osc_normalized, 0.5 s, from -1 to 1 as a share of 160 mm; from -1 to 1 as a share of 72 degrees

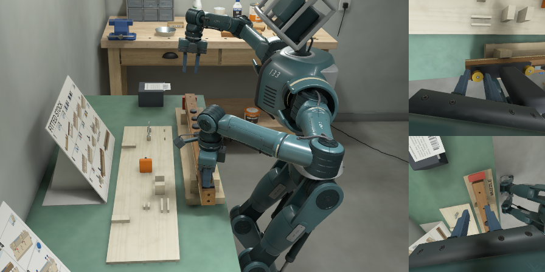R 373 -312 1082, 8 9 -99, -100 1 -8, 35. L 359 348 991, 0 -16 -99, -23 -96 16, 32. Base. Camera 489 1491 1733, -9 -88 -47, -100 8 3

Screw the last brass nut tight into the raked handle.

[0.000, 0.000, 0.000, 0.000, 0.000, 0.000, 0.36, 0.000, -0.004, 0.002, 0.002, 0.133, 0.810, 0.41, 0.000, 0.000, 0.000]
